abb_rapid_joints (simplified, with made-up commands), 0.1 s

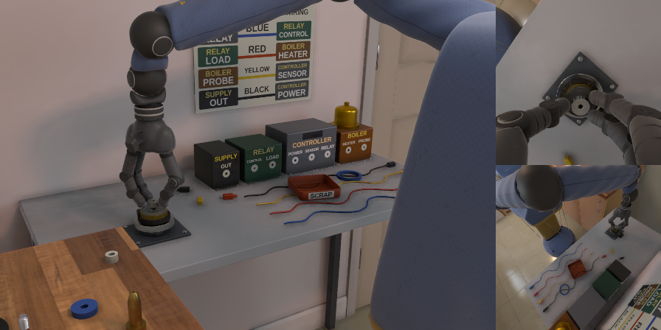R joints 113 -9 -109 84 -70 24 148, 697 295 848, 0 0 -100, 82 58 0, 26, tips 0 -24 176, 15 25 178, -15 25 178. Torso joints 515. Camera -313 679 1295, 80 -50 -33, -53 -85 0
MoveAbsJ [112.6,-8.9,-109.0,84.0,-69.6,24.0,148.4], v10, fine, tool0;
g_MoveTo 25.8;
Set_thumb [0.0,-23.6,175.8];
Set_index [15.2,24.6,178.3];
Set_middle [-15.2,25.0,178.1];
Set_torso [515.0];

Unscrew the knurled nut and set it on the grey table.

MoveAbsJ [112.6,-8.9,-109.0,83.9,-69.7,24.1,148.3], v10, fine, tool0;
g_MoveTo 28.6;
Set_thumb [0.0,-26.4,176.2];
Set_index [15.2,24.3,178.4];
Set_middle [-15.2,24.8,178.0];
